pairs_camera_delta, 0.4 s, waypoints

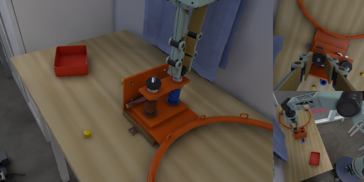R 113 -68 574, -5 78 62, -69 42 -59, 34. Camera 465, 5 -78 -62

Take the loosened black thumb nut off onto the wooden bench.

position x=-1 y=+1 z=+1 rotation rx=+1.4 ry=-19.7 rz=-15.5 grip=-6
